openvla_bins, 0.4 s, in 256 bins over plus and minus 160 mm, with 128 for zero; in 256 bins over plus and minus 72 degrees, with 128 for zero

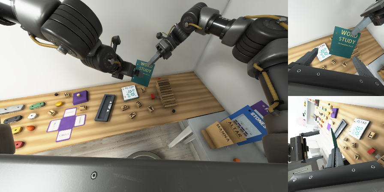R 32 -174 521, -72 64 28, 31 -7 95, 2. L -66 -116 468, 29 -4 96, 91 33 -26, 110. Base. Camera 1402, 0 -60 -80

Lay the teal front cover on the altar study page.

128 128 128 128 128 129 0 156 130 159 131 130 130 255 128 128 128
